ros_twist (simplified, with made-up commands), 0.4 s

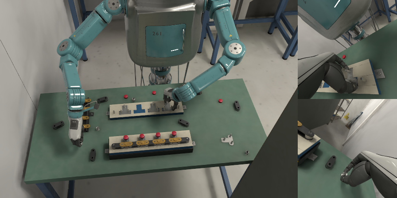R 571 -438 57, 0 -1 -100, 97 -23 1, 3, tips 15 34 124, 16 59 125, 7 45 63. L 382 -5 36, 4 -7 -100, 87 49 0, 31, tips 15 -15 124, 15 -77 125, 6 -45 63. Base. Camera 1254 -188 1170, -63 6 -78, 10 100 -1

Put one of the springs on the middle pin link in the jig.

right_twist: {linear: {x: -0.108, y: 0.187, z: 0.048}, angular: {x: 0.00, y: 0.01, z: 0.13}}
right_gripper: {position: 0.000}
right_thumb: {thumb_x: 0.000, thumb_y: 0.000, thumb_z: 0.000}
right_index: {index_x: 0.000, index_y: 0.000, index_z: 0.000}
right_middle: {middle_x: 0.000, middle_y: 0.000, middle_z: 0.000}
left_twist: {linear: {x: 0.000, y: 0.007, z: 0.044}, angular: {x: 0.00, y: 0.00, z: 0.02}}
left_gripper: {position: 0.031}
left_thumb: {thumb_x: 0.000, thumb_y: -0.006, thumb_z: 0.000}
left_index: {index_x: 0.000, index_y: 0.002, index_z: 0.000}
left_middle: {middle_x: 0.000, middle_y: 0.003, middle_z: 0.026}
cmd_vel: {linear: {x: 0.000, y: 0.000}, angular: {z: 0.000}}
